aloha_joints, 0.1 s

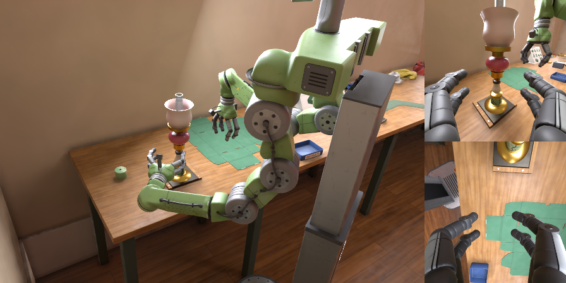R joints 6 -32 82 64 117 152 132, 436 -234 202, 0 0 -100, 94 -35 0, 59, tips 18 -38 146, 18 38 146, -18 38 146, -18 -38 146. L joints 18 -18 37 66 121 -99 26, 509 72 214, 42 -91 0, -91 -42 0, 100, tips 18 58 147, 18 -58 147, -18 -58 147, -18 58 147. Torso joints 779. Base. Camera -204 954 972, 44 -74 -52, -84 -53 5
[0.307, -0.313, 0.639, 1.161, 2.112, -1.733, 0.451, 0.79, 0.018, 0.058, 0.147, 0.018, -0.058, 0.147, -0.018, -0.058, 0.147, -0.018, 0.058, 0.147, 0.105, -0.558, 1.432, 1.119, 2.044, 2.645, 2.300, 0.47, 0.018, -0.038, 0.146, 0.018, 0.038, 0.146, -0.018, 0.038, 0.146, -0.018, -0.038, 0.146, 0.779, 0.000, 0.000, 0.000]

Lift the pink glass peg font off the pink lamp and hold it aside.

[0.213, -0.295, 0.629, 1.154, 2.068, -1.611, 0.399, 0.68, 0.018, 0.049, 0.147, 0.018, -0.049, 0.147, -0.018, -0.049, 0.147, -0.018, 0.049, 0.147, 0.105, -0.556, 1.431, 1.118, 2.044, 2.644, 2.300, 0.47, 0.018, -0.038, 0.146, 0.018, 0.038, 0.146, -0.018, 0.038, 0.146, -0.018, -0.038, 0.146, 0.779, 0.000, 0.000, 0.000]
